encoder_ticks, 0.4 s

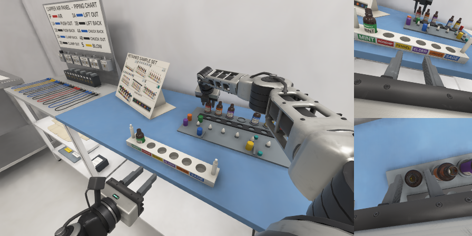R joints 87 50 -95 42 -112 68 62, 587 -583 58, 23 -44 -87, -89 -46 0, 43. L joints 47 28 -86 114 -15 -22 -114, 384 -123 45, 43 -88 -17, -90 -44 0, 41. Torso joints 388. Base. Camera 113 -50 421, 69 -47 -55, -57 -82 0
3041,2611,962,2531,775,2821,2753,43,2580,2369,1071,3340,1875,1796,747,41,388,0,0,2048

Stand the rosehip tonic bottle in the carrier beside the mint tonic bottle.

3041,2610,962,2529,774,2822,2756,36,2580,2369,1071,3340,1875,1796,747,41,388,0,0,2048
